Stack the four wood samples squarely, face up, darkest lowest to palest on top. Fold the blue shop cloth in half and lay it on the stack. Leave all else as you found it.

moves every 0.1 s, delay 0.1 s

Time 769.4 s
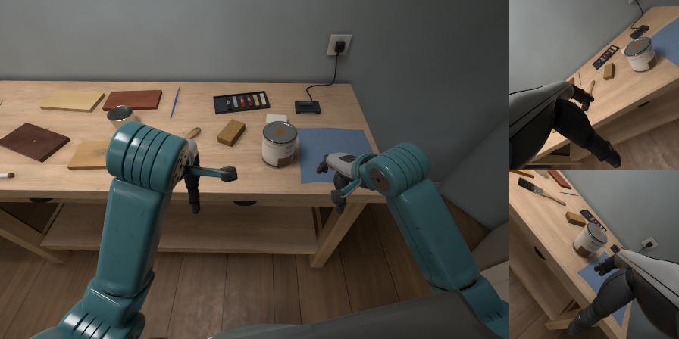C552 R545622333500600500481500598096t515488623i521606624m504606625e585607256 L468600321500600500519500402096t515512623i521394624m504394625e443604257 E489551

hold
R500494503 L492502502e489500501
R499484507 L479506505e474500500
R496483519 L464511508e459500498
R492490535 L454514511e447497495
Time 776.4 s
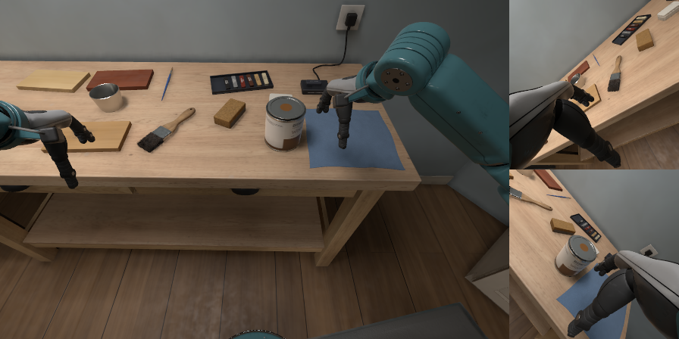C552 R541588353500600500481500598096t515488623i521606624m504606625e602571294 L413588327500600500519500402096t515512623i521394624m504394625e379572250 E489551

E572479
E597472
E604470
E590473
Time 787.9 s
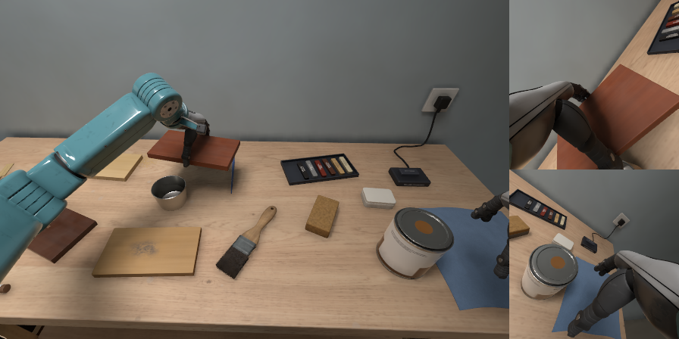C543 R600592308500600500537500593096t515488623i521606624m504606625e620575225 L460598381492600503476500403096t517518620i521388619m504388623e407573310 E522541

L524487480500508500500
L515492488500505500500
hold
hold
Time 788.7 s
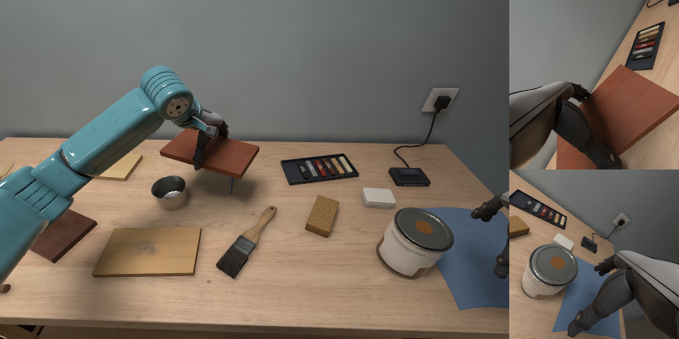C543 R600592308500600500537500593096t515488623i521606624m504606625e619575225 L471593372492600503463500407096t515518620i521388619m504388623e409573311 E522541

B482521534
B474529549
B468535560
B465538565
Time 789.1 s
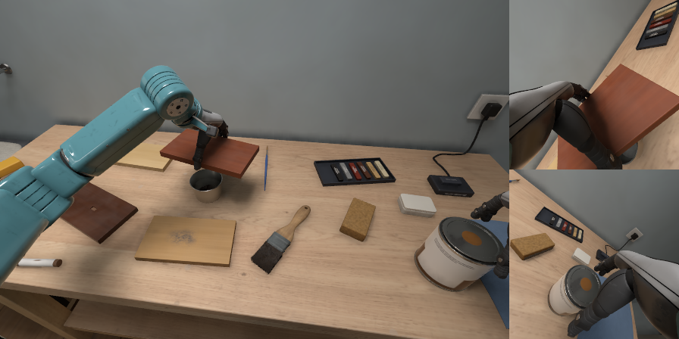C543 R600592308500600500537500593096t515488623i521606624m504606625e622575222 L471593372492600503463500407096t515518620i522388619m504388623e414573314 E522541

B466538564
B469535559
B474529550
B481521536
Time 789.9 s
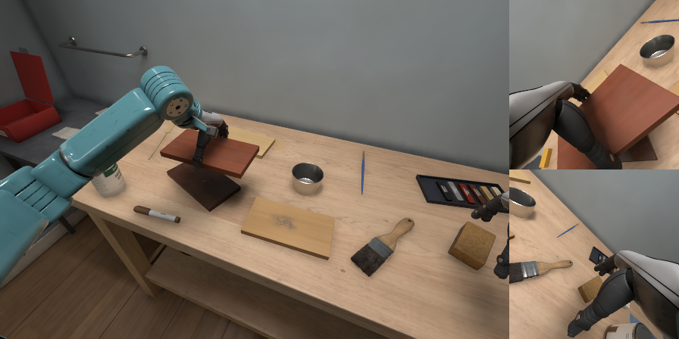C543 R600592308500600500537500593096t515488623i521606624m504606625e619575225 L471593372493600503463500407096t515518620i522388619m504388623e409573311 E522541

hold
hold
hold
hold
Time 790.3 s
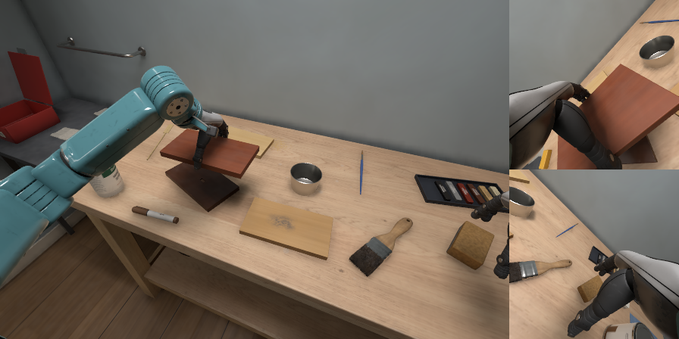C543 R600592308500600500537500593096t515488623i521606624m504606625e620575225 L471593372493600503463500407096t515518620i522388619m504388623e409573311 E522541

hold
Lt499478505
hold
L499499501500501500500
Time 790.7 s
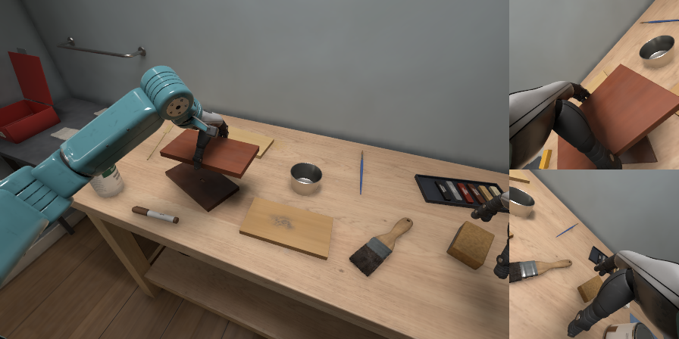C543 R600592308500600500537500593096t515488623i521606624m504606625e620575225 L471593372493600503463500407096t515518620i522388619m504388623e409573311 E522541

L495499504500504500500
L490499508500508500500
L485500512500512499500
L482502515501514499500
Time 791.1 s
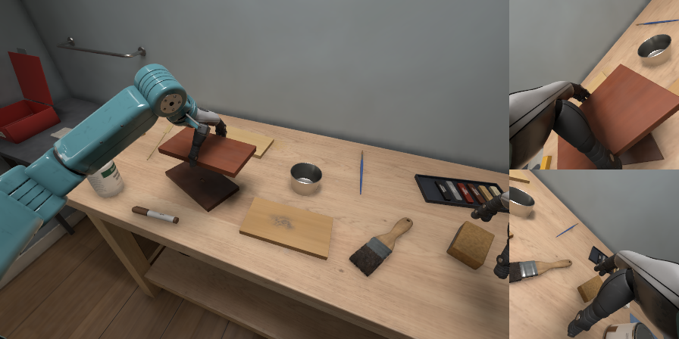C543 R600592308500600500537500593096t515488623i521606624m504606625e620575225 L468593375493600504456500410096t515518620i522388619m504388623e407572311 E522541

L480507516501515499500
L481511516501515499500
L483520514501513499500
L486529511501510499500
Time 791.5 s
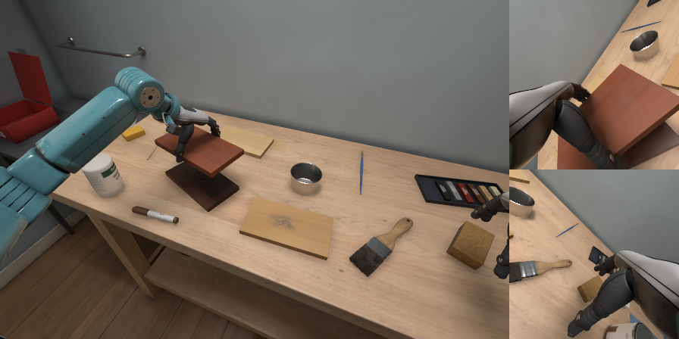C543 R600592308500600500537500593096t515488623i521606624m504606625e620575225 L460597382496600506437502422096t515518620i522388619m504388623e403570308 E522541

L492534506500506499500
L497534502500503500500t500478505i499516505m499516503
L500529501
L500521500
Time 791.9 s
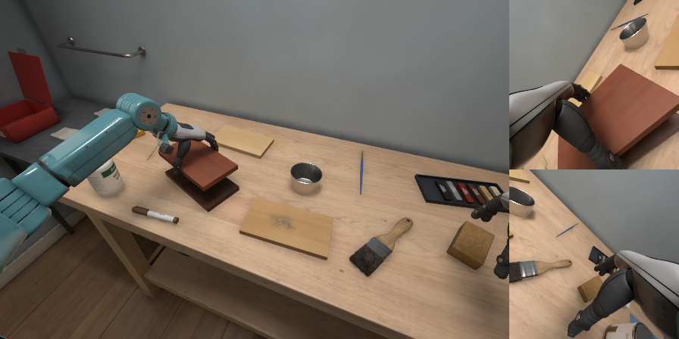C543 R600592308500600500537500593096t515488623i521606624m504606625e620575225 L457611384497600506431502428096t516518620i521388619m504388624e402574306 E522541

L500511499
hold
hold
hold
L500508501
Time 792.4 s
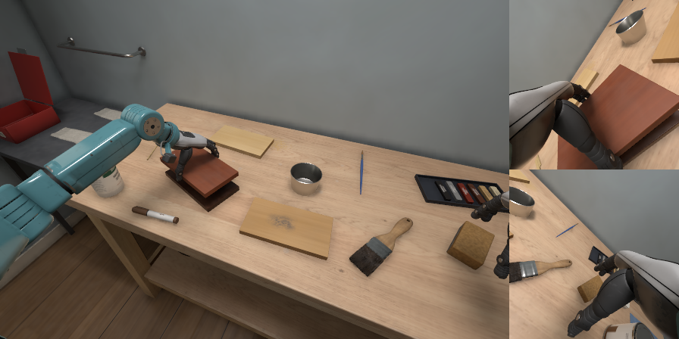C543 R600592308500600500537500593096t515488623i521606624m504606625e620575225 L457616384497600507431502428096t516518620i521388619m503388624e402576305 E522541

L500518501500501499500
L500521500
L500518500t498478505m501516502
L500515500
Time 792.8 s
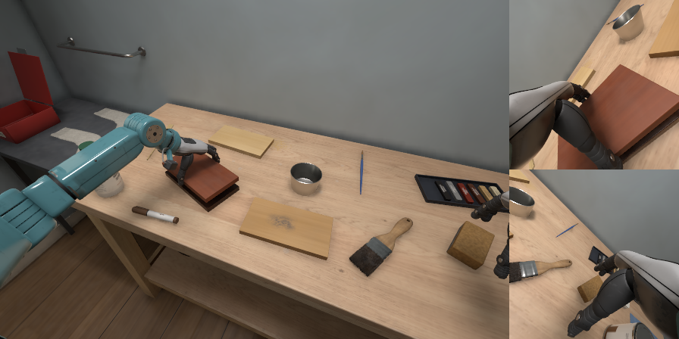C543 R600592308500600500537500593096t515488623i521606624m504606625e620575225 L457622384498600507430503428096t516518620i521388619m503389624e403579304 E522541

L501511500
L500505500
hold
hold
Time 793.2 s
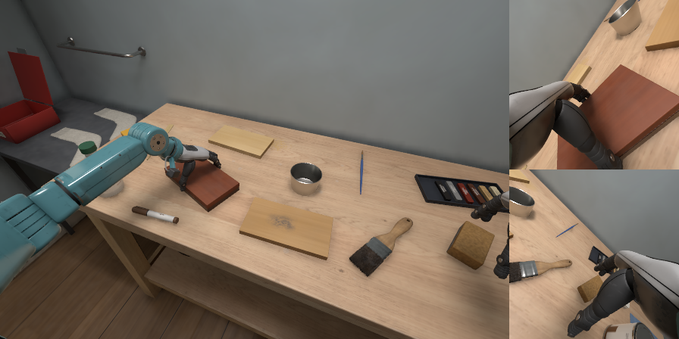C543 R600592308500600500537500593096t515488623i521606624m504606625e620575225 L457627384498600507430503428096t516518620i521388619m504389624e404580303 E522541

L500501500t498489503i500508502m500508501
Lt499500500i500500501m500500501
Lt500501499i500499499m500499499
Lt500502499i500499499m500499499
Lt500502498i500499498m500499498
Lt501503498i500498498m500498498
Lt504507495i500491494m500491493
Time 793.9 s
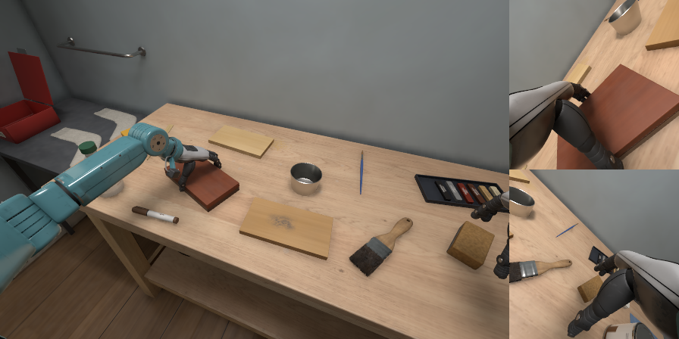C543 R600592308500600500537500593096t515488623i521606624m504606625e620575225 L457627384497600507430503428096t516521618i522385618m504386622e404580303 E522541

Lt498506496m500492494
Lt498503498i500495498m500495496
Li500500501
Li500502502
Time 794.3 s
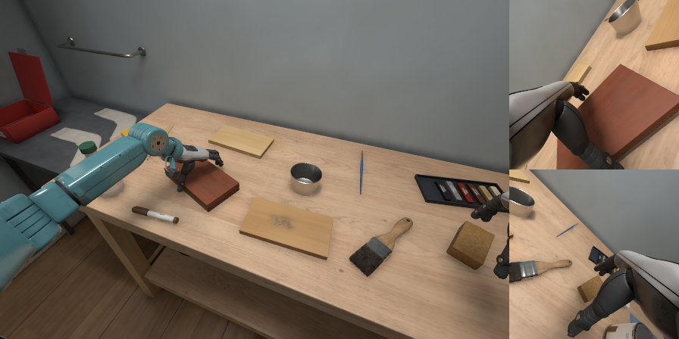C543 R600592308500600500537500593096t515488623i521606624m504606625e620575225 L457627384497600507430503428096t516527614i522377613m504378616e404580304 E522541

hold
hold
L500487500t500506496i500495496m500495496
L501474499t500505496i500494495m500494495
L506463495500499500500
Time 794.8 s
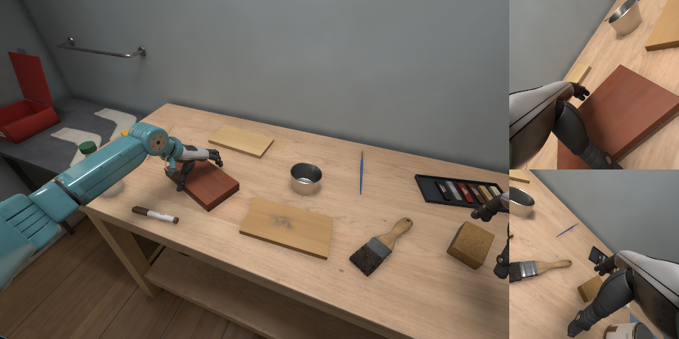C543 R600592308500600500537500593096t515488623i521606624m504606625e620575225 L457625384497600507430503428096t516529613i522378614m504377615e404580304 E522541

L515460490500497500500t500502498
L526469483500495501500
L536482476499493501500
L541493472499492500500
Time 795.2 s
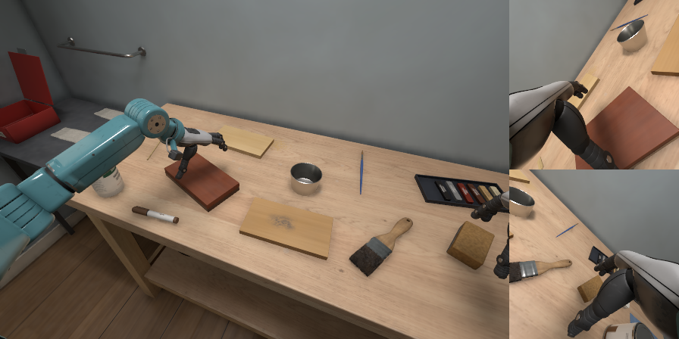C542 R600592308500600500537500593096t515488623i521606624m504606625e620575225 L463610380497600507433503425096t516533610i522373610m504372611e403576306 E522541

L543498471500492500500
L543500470500492501500
L543500470499492501500
L543500471499492500500
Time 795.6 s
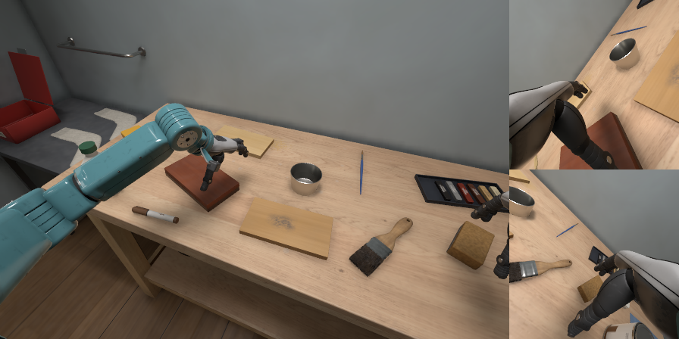C542 R600592308500600500537500593096t515488623i521606624m504606625e620575225 L481609368495600506443502418096t516534609i522373609m504372611e411581307 E522541

L542501471499492500500
L542501471500492501500
L543500471500492501500e541508505
L543501471499492501500
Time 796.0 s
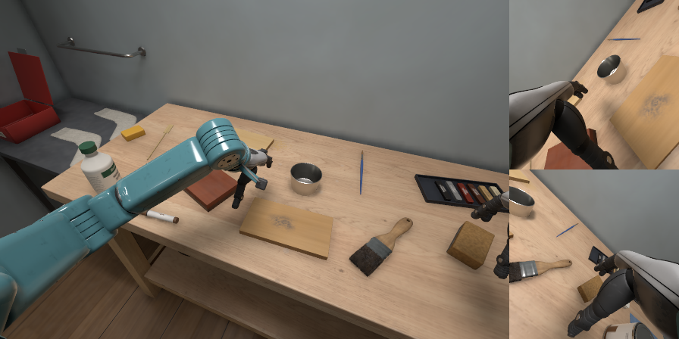C543 R600592308500600500537500593096t515488623i521606624m504606625e620575225 L499609355494600505454501411096t516534609i522373609m504372611e426587309 E522541

L541503472499493500500
L534514476500494500500
L526523482500495500500
L514526490
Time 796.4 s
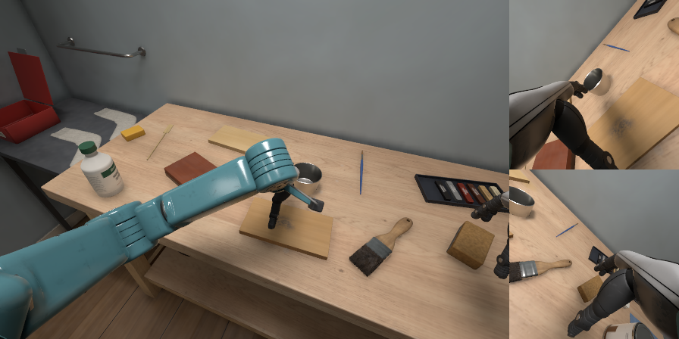C542 R600592308500600500537500593096t515488623i521606624m504606625e619575225 L516611344493600503464501407096t516534609i522373609m504372611e443591309 E522541

L505522497
L500513500500500500500
L499505500
hold
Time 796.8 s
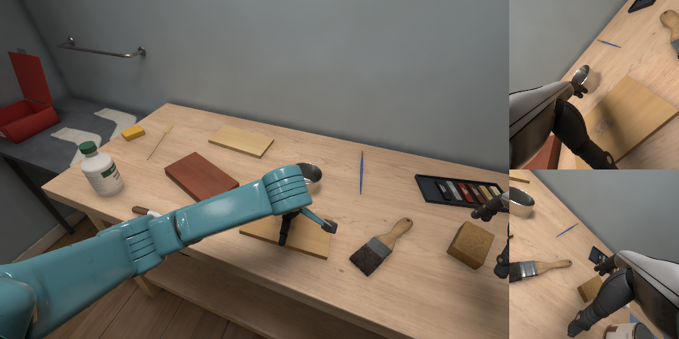C543 R600592308500600500537500593096t515488623i521606624m504606625e620575225 L520620341492600503466500406096t516534609i522373609m504372611e446594305 E522541

hold
L499509501t500498502i500503502m500504502
L499519502t500497502i499502501m500502501
L499522501t500491506i499506504m500504502
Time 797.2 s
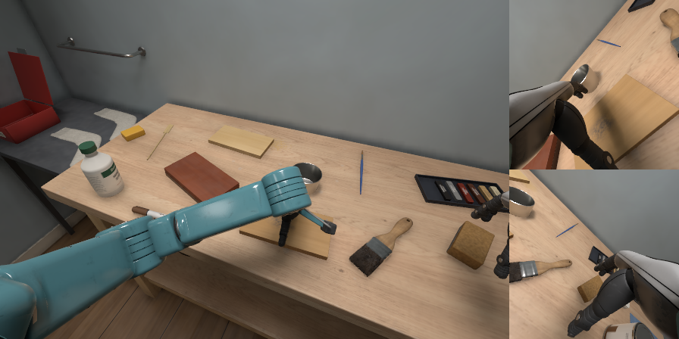C542 R600592308500600500537500593096t515488623i521606624m504606625e620575225 L520621341493600503466500406096t516533610i522373610m504373611e445595305 E522541

L500520500t500498502i499500500m501500500
L500518500t500494503i500504502m500503501
L500515500t500503498i501500500m500500501e497502498
L500509500t500499500i500502501m500501500
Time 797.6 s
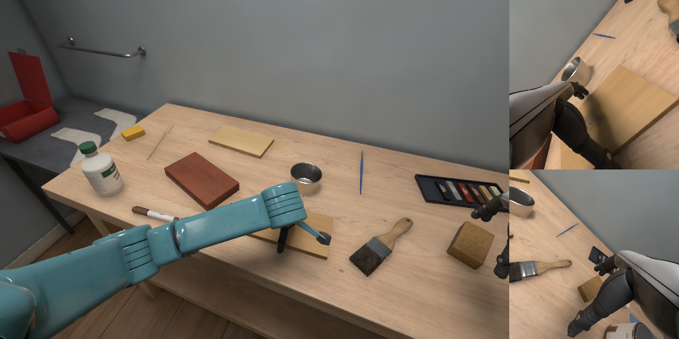C542 R600592308500600500537500593096t515488623i521606624m504606625e620575225 L519630341492600503466500406096t516528614i521377612m504376613e444597302 E522541

Lt500493504i500505503m500503501
Lt500487507i500509505m500505502
hold
Lt500507496i500494497m500499501
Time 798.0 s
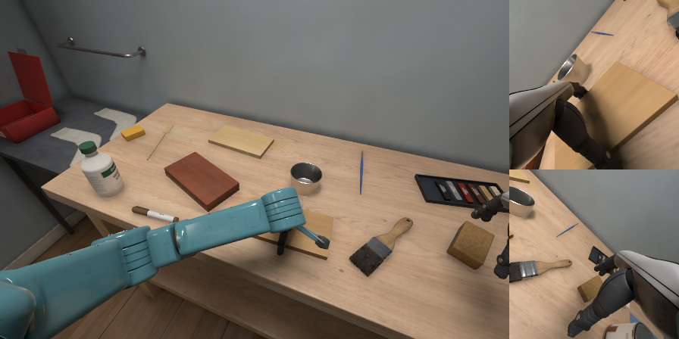C542 R600592308500600500537500593096t515488623i521606624m504606625e620575225 L519632341493600503466500406096t515523616i521382615m504379614e444597302 E522541

Lt500509495m500503505
Lm500509508
Lm500511508
Lm500514507
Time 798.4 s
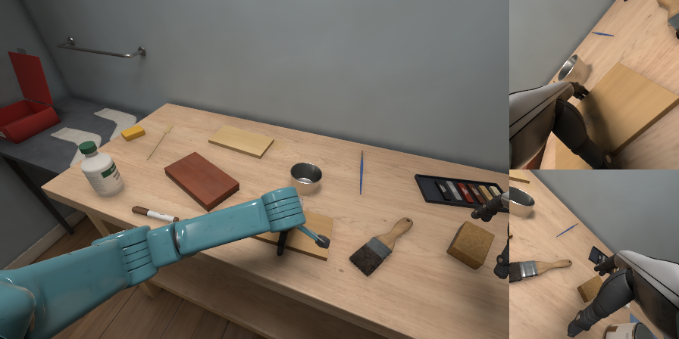C542 R600592308500600500537500593096t515488623i521606624m504606625e620575225 L520632342493600503466501406096t515529613i521376612m504381618e444597303 E522541

Lm500517505
Lm500518504
Lm500517503
Lt500499500i500501500m500503500
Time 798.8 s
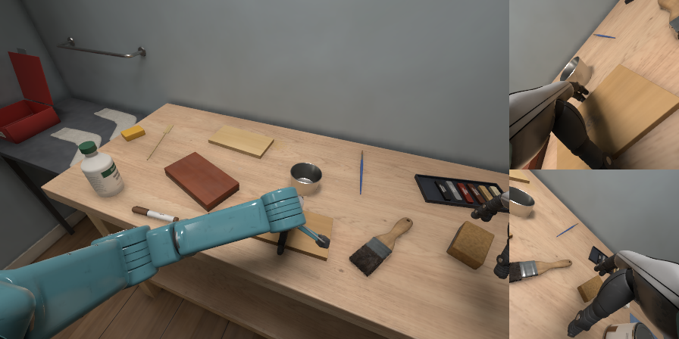C542 R600592308500600500537500593096t515488623i521606624m504606625e620575225 L520631342494600505466503406096t515530612i521376612m504387623e443597303 E522541

Lt500490505i500506503m500506501
Lt501481509i500513506m501510502
Lt501475510i499516507m501515503
hold
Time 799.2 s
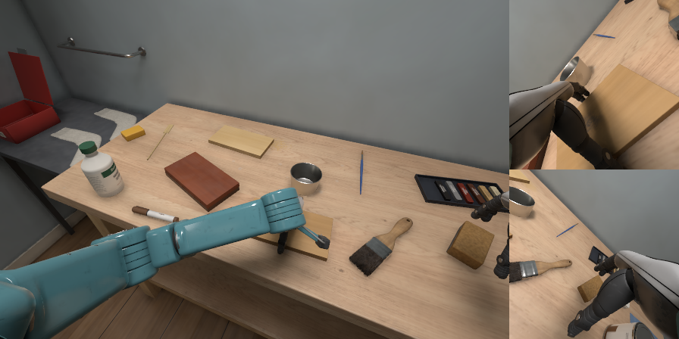C542 R600592308500600500537500593096t515488623i521606624m504606625e620575225 L520631342494600505466502406096t515523616i521382615m504386622e443597303 E522541

Lt500481507i500510504m501519504
Lt500481505i500512504m501520504
Lt500480505i500513505m501521504
Lt499478505i500513505m500521504
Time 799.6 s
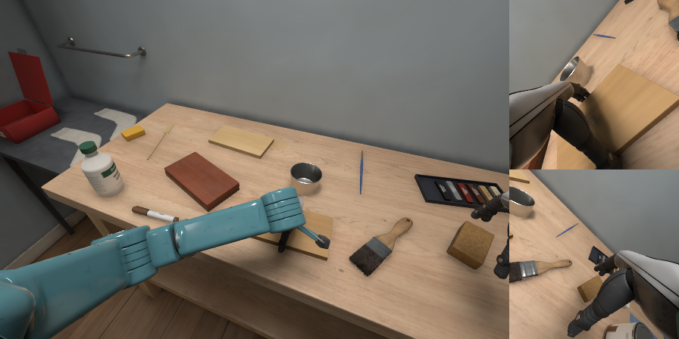C542 R600592308500600500537500593096t515488623i521606624m504606625e620575225 L520631342494600505466502406096t516518619i521387617m504387622e443597303 E522541

hold
Lt499477505i500515505m500522503
L498504498
L498492498
L498477499
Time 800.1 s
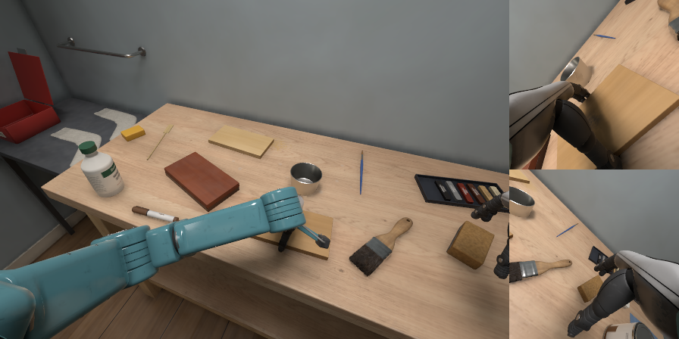C542 R600592308500600500537500593096t515488623i521606624m504606625e620575225 L520631342493600504466502406096t516518620i521387619m504388623e443597303 E522541

L496459504
L490451507500502500500
L477459515500505500500
L464473524500507501500e467483512
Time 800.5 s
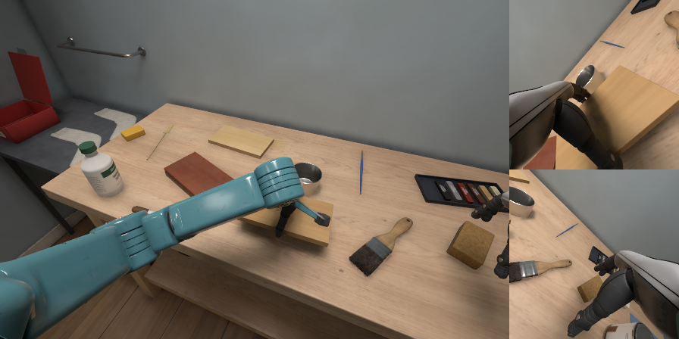C542 R600592308500600500537500593096t515488623i521606624m504606625e619575225 L516614344493600504464501407096t517518620i521388619m503389624e443593307 E522541

L457487529500508501500e457485507
L455495530500509500500t497477505m501522503e454487502
L454500530499509500500e454488497
L453499531500509500500e458486495
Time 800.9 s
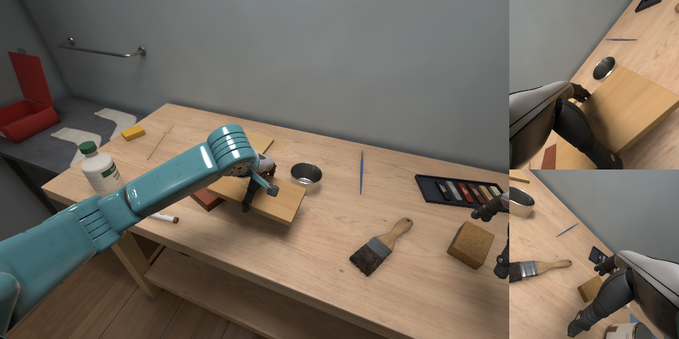C543 R600592308500600500537500593096t515488623i521606624m504606625e620575225 L498610356493600504452500412096t516518620i521388619m504389624e427587310 E522541

L453499531500509500500e461485494
L454499531500509500500t496477505e466484494
L454499531500509500500e471484495
L454499530500509500500e475484495
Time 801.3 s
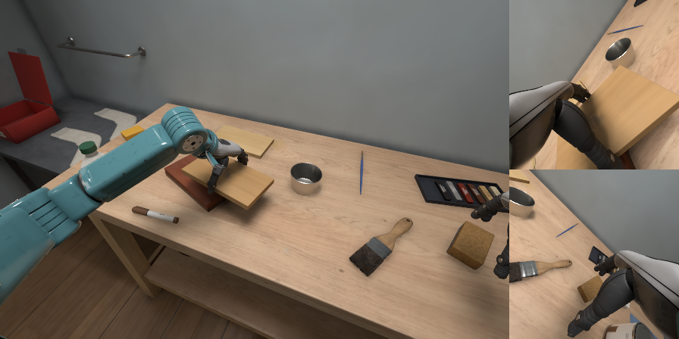C543 R600592308500600500537500593096t515488623i521606624m504606625e620575225 L478610369494600505441500420096t515519619i521388619m504389624e411581307 E522541

L455500529500508500500
L459500527501507500500
L470505520501506500500
L482509512
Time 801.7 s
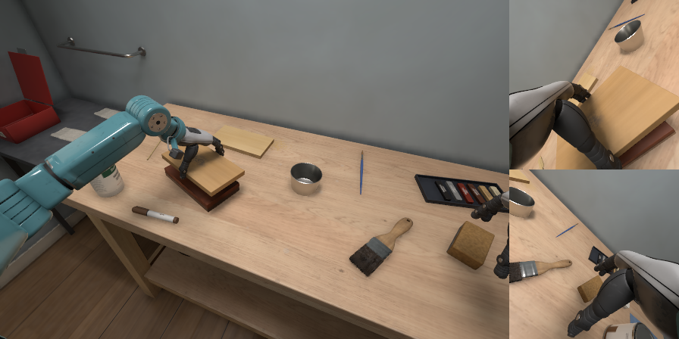C543 R600592308500600500537500593096t515488623i521606624m504606625e620575225 L460611381495600506432501427096t515519619i522388619m504389624e402575306 E522541

L492507505t499478505
hold
hold
hold
L500500500500501500500
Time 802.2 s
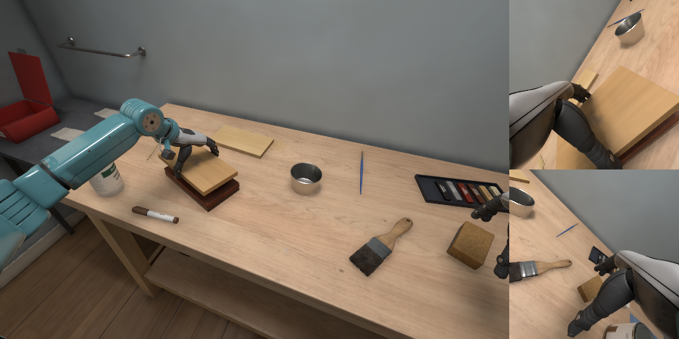C543 R600592308500600500537500593096t515488623i521606624m504606625e620575225 L457613383495600506430501428096t515519619i522388619m504389624e402574306 E522541

L500501500
L501508501500500498500
L501515502500500496500
L501517502501501496500
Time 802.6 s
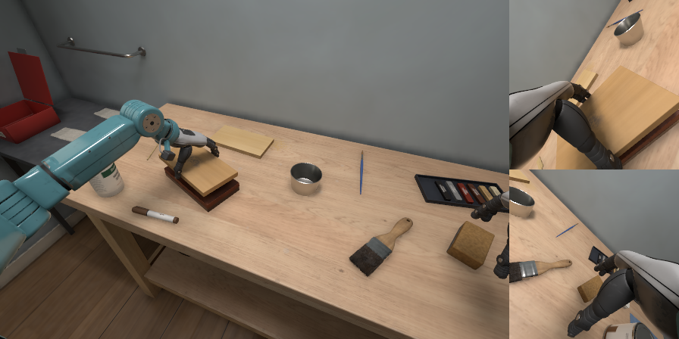C543 R600592308500600500537500593096t515488623i521606624m504606625e620575225 L457615383496600506430501429096t515519619i522388619m504389624e402575305 E522541

L501515501
L501513500
L500510500
L500506500
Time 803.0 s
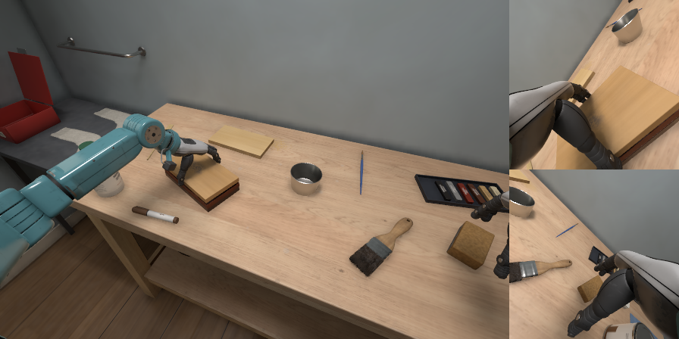C543 R600592308500600500537500593096t515488623i521606624m504606625e620575225 L458622384499600507429504430096t515519619i522388619m504389624e403578304 E522541

hold
hold
hold
L500501500499500500500t498489503i499507502m500511502
Lt500499500i500500501m500500501
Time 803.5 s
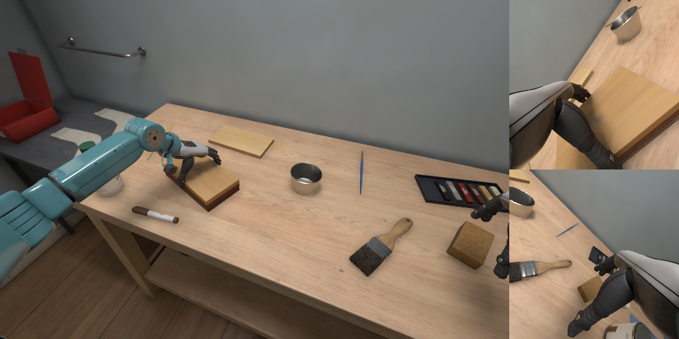C542 R600592308500600500537500593096t515488623i521606624m504606625e620575225 L458623384500600507429505429096t515519619i522388619m504389624e403579304 E522541

Lt500501499i500499499m500499499
Lt500502499i500499499m500499499
Lt499502498i500499498m500499498
Lt499503499i500498498m500498498
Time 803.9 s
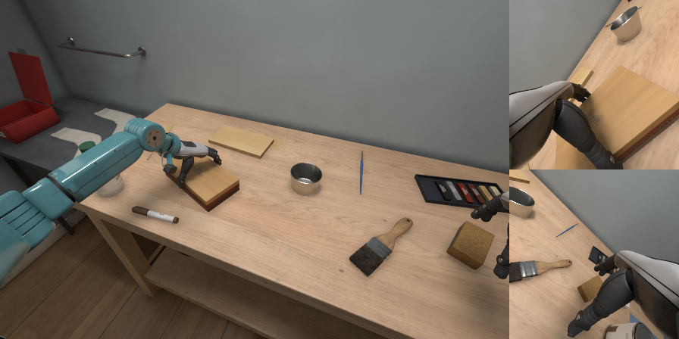C543 R600592308500600500537500593096t515488623i521606624m504606625e620575225 L458623384500600507429505429096t515521618i521386618m504387623e403579304 E522541

Lt501507496i500491494m500491493
Lt499506496i500491495m500491493
Lt498503497i500494497m500494495
Lt500500499i500499500m500499498
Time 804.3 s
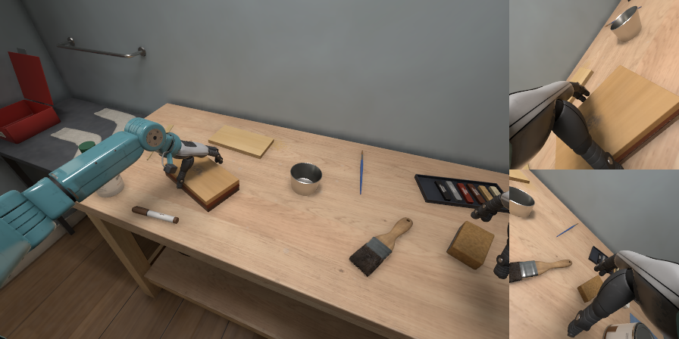C543 R600592308500600500537500593096t515488623i521606624m504606625e620575225 L458623384500600507429504429096t515527615i521378613m504380617e403579304 E522541

Lt501500500i500502502
Li500503502
hold
Li500501501
hold
L500493500t500505496i500494495m500494495
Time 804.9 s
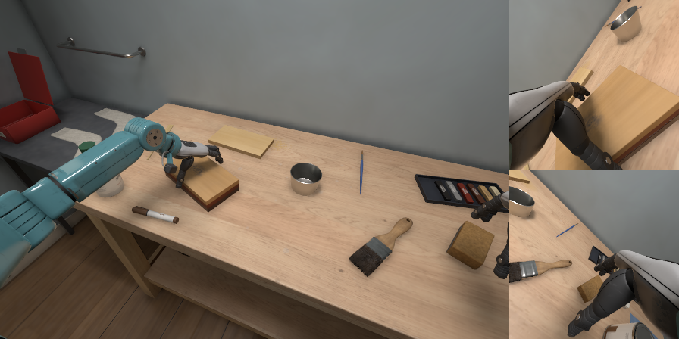C542 R600592308500600500537500593096t515488623i521606624m504606625e620575225 L458623384500600507429504429096t515528614i521379614m504379615e403579304 E522541

L500480500
L499465500
L499454500t500502498
L503449498500498500500
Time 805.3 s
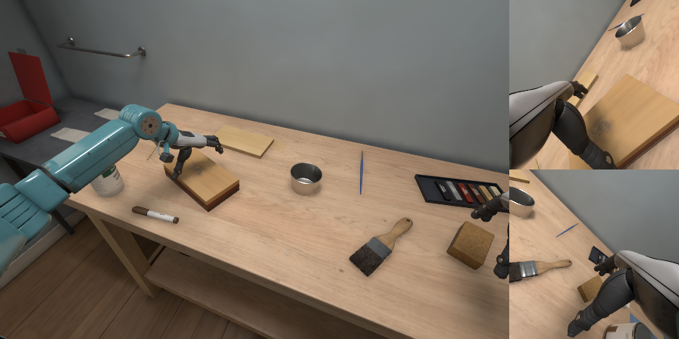C542 R600592308500600500537500593096t515488623i521606624m504606625e620575225 L457613384499600507429504429096t515533610i521374610m504373611e402576305 E522541

L507449494499493500500
L512460490498488499500
L516475487497485499500
L519487485496483499500
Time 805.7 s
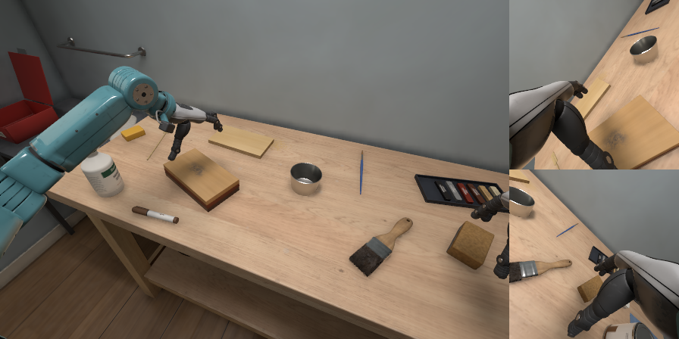C542 R600592308500600500537500593096t515488623i521606624m504606625e620575225 L461594381500600505439504421096t515534609i521373609m504373611e401570308 E522541

L519494486497483499500
L516498488498485499500
L512499490498488500500
L507499494499493500500
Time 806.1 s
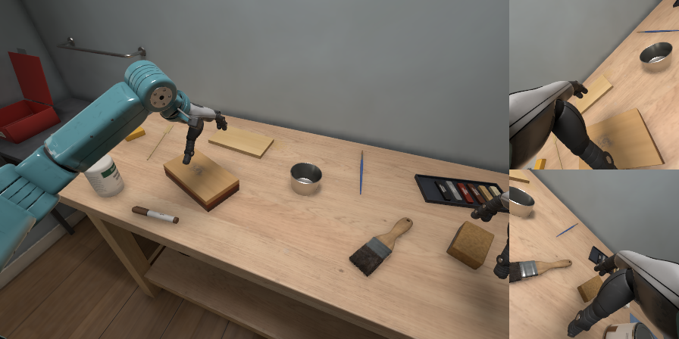C542 R600592308500600500537500593096t515488623i521606624m504606625e620575225 L468591375500600501459501409096t515534609i521373609m504373611e405571310 E522541

hold
hold
L500501500500500500500
hold
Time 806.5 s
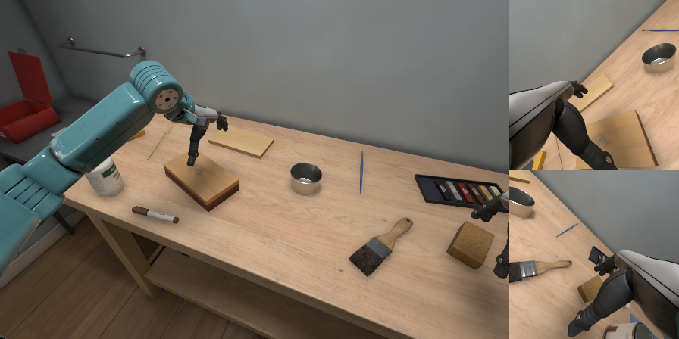C542 R600592308500600500537500593096t515488623i521606624m504606625e620575225 L469591374500600501463501407096t515534609i521373609m504373611e407571311 E522541

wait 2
B501500499
B510500491
B525501478
B539501465
